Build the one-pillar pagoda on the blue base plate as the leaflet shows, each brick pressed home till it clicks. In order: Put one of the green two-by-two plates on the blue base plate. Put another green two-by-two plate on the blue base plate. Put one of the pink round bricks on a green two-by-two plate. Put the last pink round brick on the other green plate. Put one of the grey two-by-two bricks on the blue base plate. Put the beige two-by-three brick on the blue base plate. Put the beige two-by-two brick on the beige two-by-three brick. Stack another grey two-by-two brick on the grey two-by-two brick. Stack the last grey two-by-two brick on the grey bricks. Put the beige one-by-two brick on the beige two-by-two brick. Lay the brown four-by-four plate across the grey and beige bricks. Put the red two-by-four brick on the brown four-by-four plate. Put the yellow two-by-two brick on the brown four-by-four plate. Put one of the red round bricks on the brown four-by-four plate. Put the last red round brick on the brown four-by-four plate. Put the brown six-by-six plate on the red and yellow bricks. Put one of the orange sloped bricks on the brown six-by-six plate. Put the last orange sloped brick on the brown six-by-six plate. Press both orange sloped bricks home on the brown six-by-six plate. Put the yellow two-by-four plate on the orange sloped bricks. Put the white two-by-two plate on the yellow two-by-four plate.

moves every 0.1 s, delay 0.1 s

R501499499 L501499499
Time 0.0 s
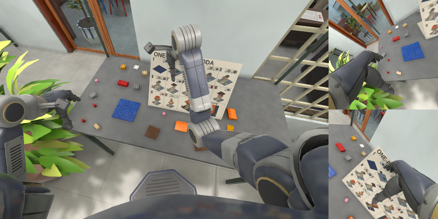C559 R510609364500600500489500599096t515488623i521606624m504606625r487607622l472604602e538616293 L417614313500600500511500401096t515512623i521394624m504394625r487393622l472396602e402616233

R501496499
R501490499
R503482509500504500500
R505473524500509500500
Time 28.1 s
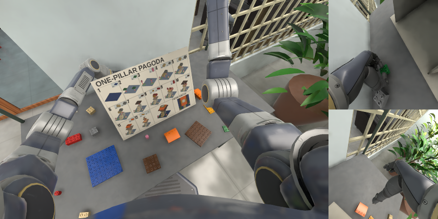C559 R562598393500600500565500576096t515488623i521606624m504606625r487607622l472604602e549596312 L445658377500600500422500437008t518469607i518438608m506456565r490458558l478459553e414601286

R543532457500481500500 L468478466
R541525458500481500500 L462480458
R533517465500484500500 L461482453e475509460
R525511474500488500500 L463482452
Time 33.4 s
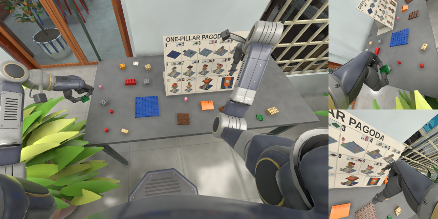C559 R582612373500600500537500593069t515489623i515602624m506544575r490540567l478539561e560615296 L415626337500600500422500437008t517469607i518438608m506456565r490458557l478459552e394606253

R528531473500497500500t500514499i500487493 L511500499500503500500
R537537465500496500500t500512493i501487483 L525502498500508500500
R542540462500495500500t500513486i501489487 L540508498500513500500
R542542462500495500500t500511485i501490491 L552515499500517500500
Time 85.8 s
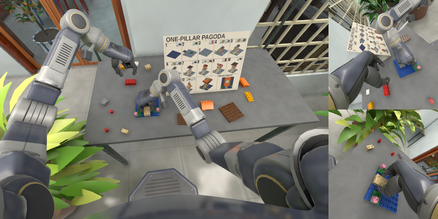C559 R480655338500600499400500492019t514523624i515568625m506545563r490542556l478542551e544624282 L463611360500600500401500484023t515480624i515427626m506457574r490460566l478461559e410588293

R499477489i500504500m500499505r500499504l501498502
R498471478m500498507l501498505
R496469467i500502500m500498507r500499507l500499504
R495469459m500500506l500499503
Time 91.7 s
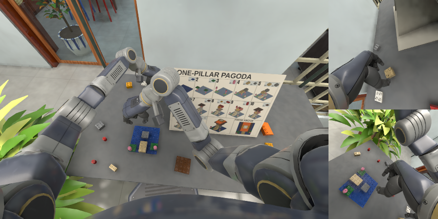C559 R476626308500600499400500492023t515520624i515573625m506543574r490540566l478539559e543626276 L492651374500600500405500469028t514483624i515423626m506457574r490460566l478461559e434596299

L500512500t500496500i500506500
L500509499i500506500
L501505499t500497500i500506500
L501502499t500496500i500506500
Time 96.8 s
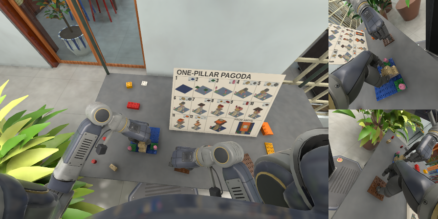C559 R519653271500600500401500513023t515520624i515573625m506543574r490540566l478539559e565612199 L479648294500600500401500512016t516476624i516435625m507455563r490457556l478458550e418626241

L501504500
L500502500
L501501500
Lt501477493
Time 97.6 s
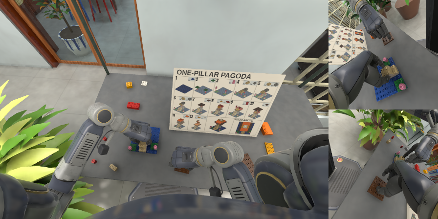C559 R519653271500600500401500513023t515520624i515573625m506543574r490540566l478539559e565612199 L479649295499600502401499512016t516476624i516435625m507455563r490457556l478458550e418626241

L499501497
L501501497
L503500498
L503501500
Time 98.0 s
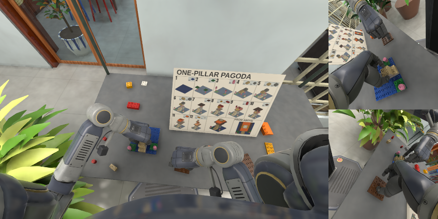C559 R519653271500600500401500513023t515520624i515573625m506543574r490540566l478539559e565612199 L479649294499600502401499512016t515476624i516435625m507455563r490457556l478458550e418626240

L501501501
L499501501
L498503501
L498504500
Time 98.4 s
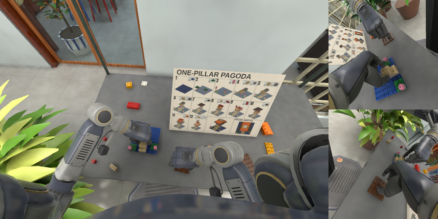C559 R519653271500600500401500513023t515520624i515573625m506543574r490540566l478539559e565612199 L480649295499600502401499512016t516475624i516435625m507455563r490457556l478458550e418626240

L498506500
L498508500
L498507500
hold
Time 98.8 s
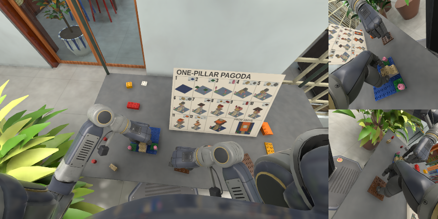C559 R519653271500600500401500513023t515520624i515573625m506543574r490540566l478539559e565612199 L479650295500600502401500512016t515475624i516435625m507455563r490457556l478458550e418626240

Lt503478494
L499503500
L499502500
L499502500
hold
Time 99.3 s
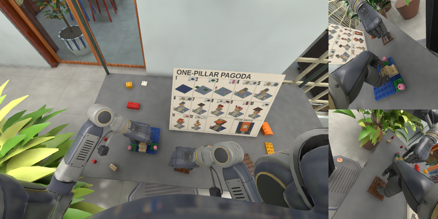C559 R519653271500600500401500513023t515520624i515573625m506543574r490540566l478539559e565612199 L480650295500600502401499512016t515475624i516435625m507455563r490457556l478458550e418626240

L499502500
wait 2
L499501500t502489498i501512497
Lt500501500i500501500
L499500500t500501500i500499500
R498499500 L499499500t500502500i500497500
R487494503 L500494500t500503500i500497500
R474488507 L499487501t500504500i500497500
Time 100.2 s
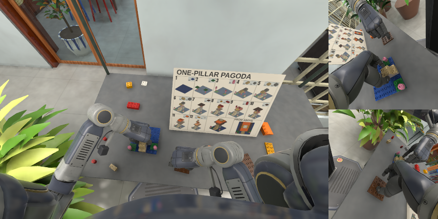C559 R518652271500600500401501513023t515520624i515573625m506543574r490540566l478539559e565613201 L479650295499600502401499512020t515478624i516432626m507455563r490457556l478458550e418626240

R461481512 L491479512500497500500t500502500i500496500m500501502r500501502l500501501
R451477514 L482473526500494500500m500502506r500501504l500501503
R446477516 L473470541500491500500t500499500m500502507r500502507l501502506e475480536
R446478516 L466470551500489500500m500501507r500501506l500500504e473475538
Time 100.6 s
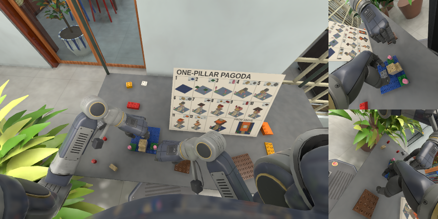C559 R502645276501600500401501513023t515520624i515573625m506543574r490540566l478539559e564624216 L475642301499600502400499508024t515480624i516428626m507456565r490458557l478459552e415624247

R446479516 L463472555500487500500i499499500m500500506l500500502e476473536
R446480515 L463473555500487500500r500500502l500500502e480473533
R446479515 L463474554501487500500r500500502e484471531
R448479514 L463474554501488500500r500500502e487470530
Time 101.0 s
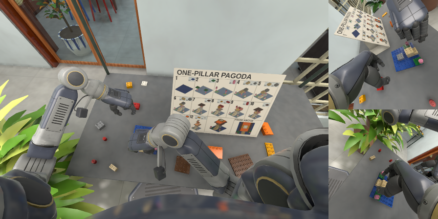C559 R479636282501600500401501513023t515520624i515573625m506543574r490540566l478539559e556632251 L460629324499600501401499490023t515480624i515427626m507457573r490460563l478460556e405612263

R457479512 L463475554501488500500r500500502l501500502e490469530
R468480508 L465475552501488500500e493468530
R483487504 L471474543501489501500
L479476532501492501500l500501501
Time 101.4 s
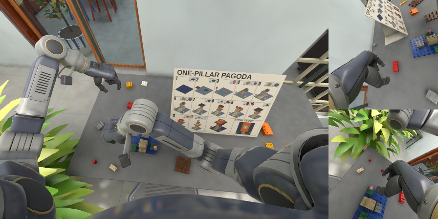C559 R460628288501600500401501513023t515520624i515573625m506543574r490540566l478539559e542627275 L444618347499600501404500472023t515480624i515427626m507457574r490460566l479460559e400598276

L490485516500496501500
L498494504
hold
hold
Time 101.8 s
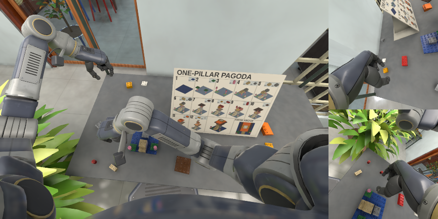C559 R458627288500600499401500513023t515520624i515573625m506543574r490540566l478539559e541626277 L438611356499600500406499465023t515480624i515427626m507457574r490460566l478461560e400591282

hold
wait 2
R502500499 L502500499
hold
hold
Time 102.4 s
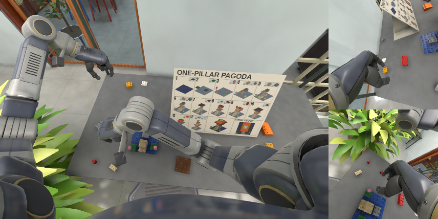C559 R459627288500600499401500513023t515520624i515573625m506543574r490540566l478539559e541626276 L438612356498600501407499465023t515480624i515427626m507457574r490460566l478461560e400591282

R501499500
hold
B500499497
B500497488
B501494474
B501491461
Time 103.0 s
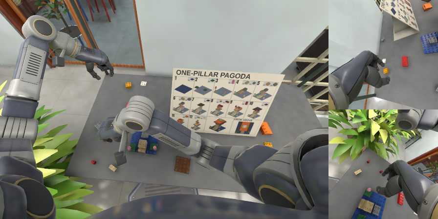C559 R459627288500600499401501513023t515520624i515573625m506543574r490540566l478539559e542626277 L438612356499600501407499465023t515480624i515427626m507457574r490460566l478461560e400591282

B501488449
B501485440
B501483433
B501483428
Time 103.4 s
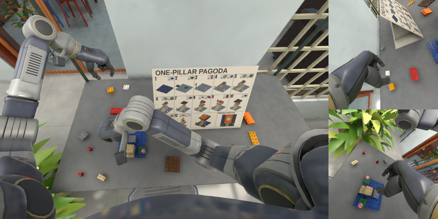C559 R459627288500600499401500513023t515520624i515573625m506543574r490540566l478539559e542626276 L439612356499600500406499465023t515480624i515427626m507457574r490460566l478461560e400591282

B501482426
B501482427
B501483430
B501485436
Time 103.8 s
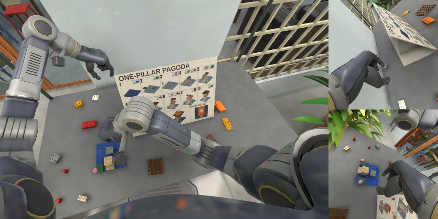C559 R459627288500600499401500513023t515520624i515573625m506543574r490540566l478539559e541626276 L438612356498600500406499465023t515480624i515427626m507457574r490460566l478461560e400591282

B501487444
B500489454
B500492466
B500495479
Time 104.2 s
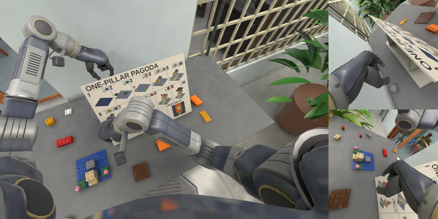C559 R458627288500600499401500513023t515520624i515573625m506543574r490540566l478539559e541626276 L438612356498600500406498465023t515480624i515427626m507457574r490460566l478461560e399591282

hold
hold
L498500498501501500500t500501501i500499500 B500500500
L492504491504503501500t500507501i500494500
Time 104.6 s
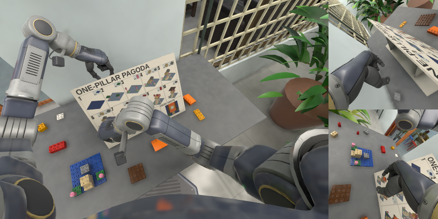C559 R458627288500600499401500513023t515520624i515573625m506543574r490540566l478539559e541626276 L438612356498600500406498465023t515480624i515427626m507457574r490460566l478461560e400591282

L486511484507507503500t500506500
L477522478511511503500
L471531476515514503500
L470538481516515503500
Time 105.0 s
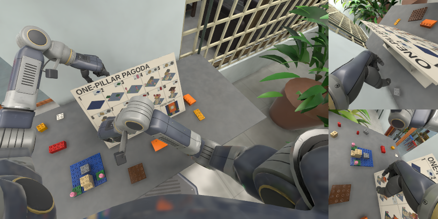C559 R459627288500600499401500513023t515520624i515573625m506543574r490540566l478539559e541626276 L431617351496599511403499474032t515485624i515421626m507457574r490460566l478461560e397597273

L474542491516515502500
L479543503516515501500e506516481
L482542514517515501500e506509493
L485536525517514500500e506502508
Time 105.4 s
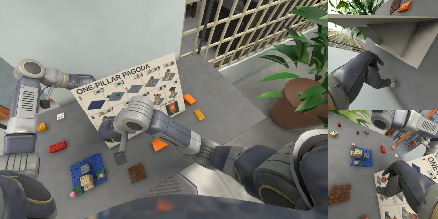C559 R459627289500600499401500513023t515520624i515573625m506543574r490540566l478539559e541626277 L420635348499593536400500496032t515486624i515421626m507457574r490460566l478461560e399608260

L489528532516514499500
L492518531514512499500
L495511525511509499500
L498504513506505500500
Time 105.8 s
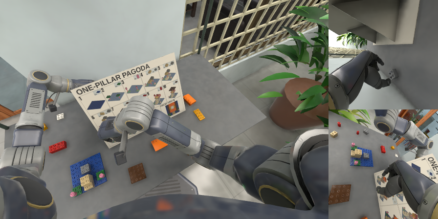C559 R459627288500600499401500513023t515520624i515573625m506543574r490540566l478539559e541626276 L415648363511581557402501518032t515486624i515421626m507457574r490460566l478461560e402606269

L501500504
hold
hold
hold
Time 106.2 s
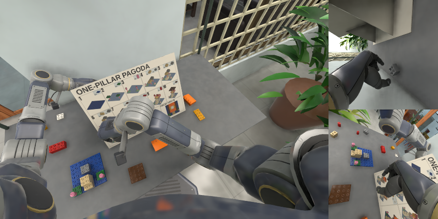C559 R459627288500600499401500513023t515520624i515573625m506543574r490540566l478539559e541626276 L414649365512580559402500520032t515486624i515421626m507457574r490460566l478461560e402605271

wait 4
L500498499
hold
L501498499
hold
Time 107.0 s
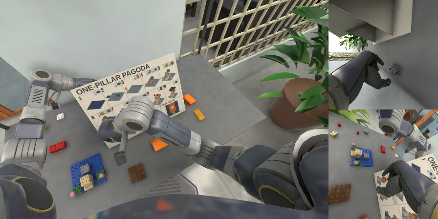C559 R459627288500600499401500513023t515520624i515573625m506543574r490540566l478539559e541626276 L414649365512580559402500520032t515486624i515421626m507457574r490460566l478461560e402605271

hold
L502507499t500495500i500504500
L503515499t500494500i500505500
L503516499i500506500
L502512499t500496500i500506500
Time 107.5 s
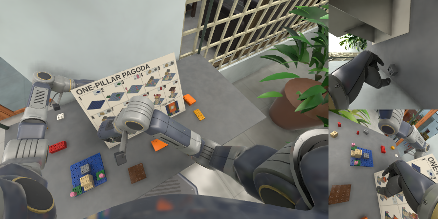C559 R459627288500600499401500513023t515520624i515573625m506543574r490540566l478539559e541626276 L414652365512580559402500520027t515482624i515424626m507457574r490460566l478461560e403606271

L501508499t500496500i500506500
L501505499i500506500
Lt500496500i500506500
Lt499496500i500506500
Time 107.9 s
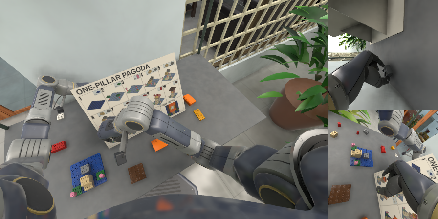C559 R459627288500600499401500513023t515520624i515573625m506543574r490540566l478539559e541626276 L415656365512580559402500520019t515478624i515431626m507457574r490460566l478461560e404607271

Lt499500500i500503499
Lt500492498i501510497m500500499r500500499l501500499
Lt502482495i503518494m500500497r500500497l501500497
Lt503476493i504522493
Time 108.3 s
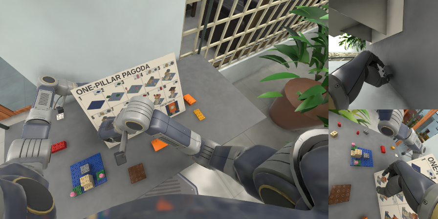C559 R459627288500600499401500513023t515520624i515573625m506543574r490540566l478539559e541626276 L415657365512580559402500520017t515477625i515434625m507457574r490460566l479461559e404607271

Lm500500497r500500497l501500497
Lt502477493i503522492m500500497r500500497l501499497
Lm500500497
Lm500500497r500500497l500500498
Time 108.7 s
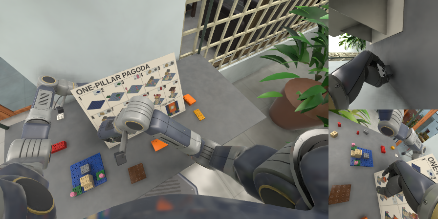C559 R459627288500600499401500513023t515520624i515573625m506543574r490540566l478539559e541626276 L415656365512580559402500520015t515475624i516435626m507457570r490460562l479461556e404607271

Lm500500497l500500498
Lm500500497r500499497l500500498
hold
L501493499m500499498r500499498l500499499
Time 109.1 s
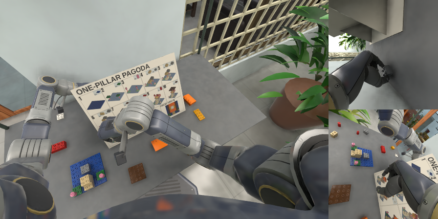C559 R459627288500600499401500513023t515520624i515573625m506543574r490540566l478539559e541626276 L415656365512580559402500520015t515475624i515435625m507457566r490460559l479460553e404607271

L501486499
L500478499
L500470499m500499499r499499499l500499499e491492499
L501461499
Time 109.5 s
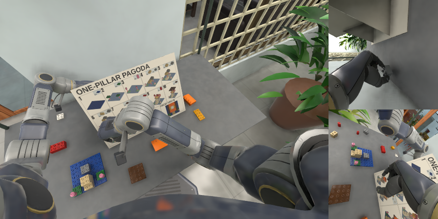C559 R459627288500600499401500513023t515520624i515573625m506543574r490540566l478539559e541626276 L415651365512580559402500520015t515475624i515435625m507456564r490459557l479459552e403606271

L501456499
L501454499r500499499
L504454499
L515453499500499500500e493489503
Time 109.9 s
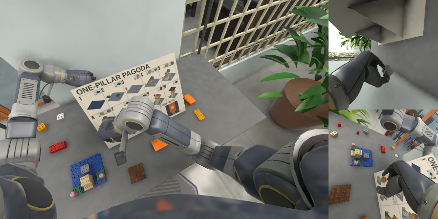C559 R459627288500600499401500513023t515520624i515573625m506543574r490540566l478539559e541626276 L415633365512580559402500520016t515475624i515435625m507455563r490458556l478459551e399602270

L529453498500498500500e495492502
L545454495500496500500e499497502
L554454492500494500500e502499505
L555454488500494499500e502497507
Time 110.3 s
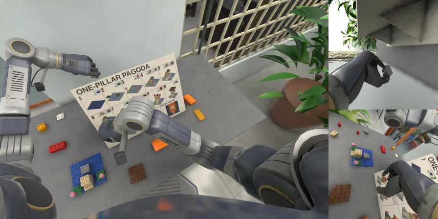C559 R459627288500600499401500513023t515520624i515573625m506543574r490540566l478539559e541626276 L426613364510580560401499517016t515475624i515435625m507455563r490457556l478459551e397598271

L552454483500494499500e501493509
L547456477500494499500e499490509
L541459470500494499500
L536466463500494500500
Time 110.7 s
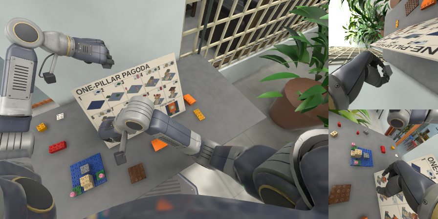C559 R459627288500600499401500513023t515520624i515573625m506543574r490540566l478539559e541626276 L448593357504580560400500508016t515475624i515435625m507455563r490457556l478458551e397596275

L531474457500494500500
L526484452500494499500
L522492449500494499500e495502491
L517497455500495500500
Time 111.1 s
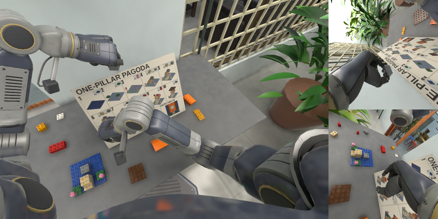C559 R459627288500600499401500513023t515520624i515573625m506543574r490540566l478539559e541626277 L461582339499579561400500498016t515475624i515435625m507455563r490457556l478458551e396593275

L512499465500497500500
L507500481499498500500
L503500494
hold
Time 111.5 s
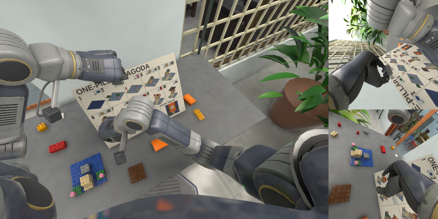C559 R459627289500600499401500513023t515520624i515573625m506543574r490540566l478539559e541626277 L466581325495579561400500492016t515475624i515435625m507455563r490457556l478458551e394594273

hold
hold
hold
B500501506
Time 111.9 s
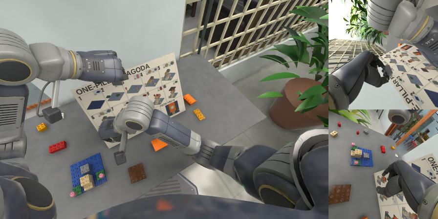C559 R459627289500600499401500513023t515520624i515573625m506543574r490540566l478539559e541626277 L466581325495580560400500492016t515475624i515435625m507455563r490457556l478458551e394594273

B500503516
B500505527
B500506538
B499508548
